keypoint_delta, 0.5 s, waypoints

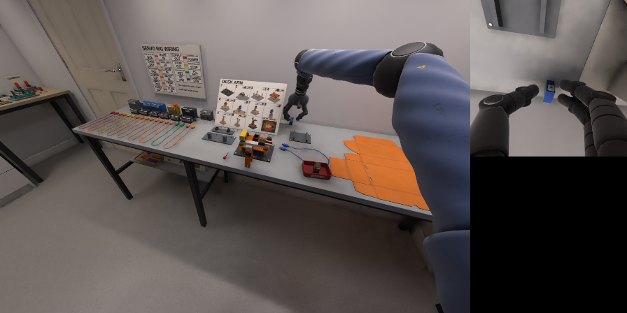R 378 438 959, 8 96 28, -96 0 27, 36, tips 0 -30 176, 15 29 178, -15 28 178. Base. Head 3 38. Camera 1283, 0 62 78, 100 0 0

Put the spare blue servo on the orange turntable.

R498516529505499491519499503t500500500i500499500m500500500 B500500500
